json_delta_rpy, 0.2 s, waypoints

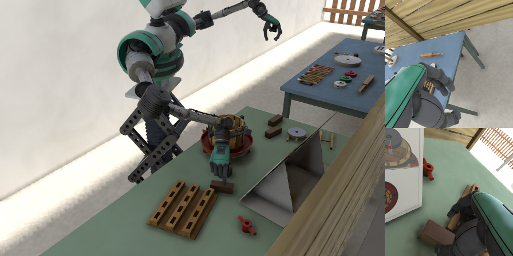R 440 -378 824, 11 -13 -99, 8 -99 14, 33, tips 15 14 124, 15 79 125, 6 44 74, -10 40 66, -21 39 60. L 480 460 1156, -1 0 -100, -94 -34 1, 33, tips 14 -23 124, 24 -70 125, 6 -70 125, -10 -41 66, -22 -39 60. Base. Camera 680 -1398 1695, -29 80 -52, 95 32 -3

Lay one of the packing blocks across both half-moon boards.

{"right": {"position": {"x": 1.1, "y": -1.8, "z": -1.2}, "rotation": {"roll": 0.0, "pitch": 0.0, "yaw": -1.8}, "thumb": {"thumb_x": 0.1, "thumb_y": -0.2, "thumb_z": 0.0}, "index": {"index_x": 0.3, "index_y": 0.2, "index_z": 0.1}, "middle": {"middle_x": 0.0, "middle_y": 0.0, "middle_z": 0.1}, "ring": {"ring_x": -0.1, "ring_y": 0.1, "ring_z": 0.5}, "little": {"little_x": -0.5, "little_y": 0.0, "little_z": 0.1}}, "left": {"position": {"x": -0.1, "y": -0.1, "z": 0.1}, "thumb": {"thumb_x": 0.2, "thumb_y": 0.5, "thumb_z": 0.0}, "middle": {"middle_x": 0.0, "middle_y": -0.1, "middle_z": 0.0}, "ring": {"ring_x": 0.0, "ring_y": -0.1, "ring_z": 0.1}, "little": {"little_x": 0.2, "little_y": 0.0, "little_z": 0.0}}, "base": {"forward": 0.1, "left": 0.2, "turn_left": 0.0}}
